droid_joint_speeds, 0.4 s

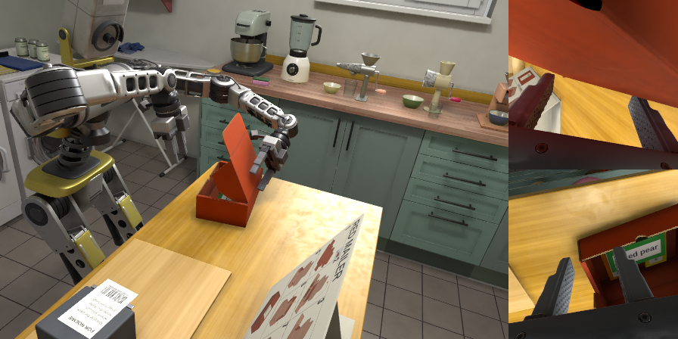R joints 123 36 -103 123 -74 75 86, 356 -77 175, 19 10 -98, 0 99 11, 42. L joints 88 20 -100 46 -26 74 -5, 561 29 96, -19 -81 -55, 20 52 -83, 80. Torso joints 379. Base. Camera 773 -940 648, -20 86 -47, 96 28 10

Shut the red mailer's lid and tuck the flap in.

[-0.13, -0.43, 0.31, -1.16, 0.87, 0.36, -0.22, 0.54, 0.00, 0.00, 0.00, 0.00, 0.00, 0.00, 0.00, 0.28, 0.000, 0.000, 0.000, 0.000]
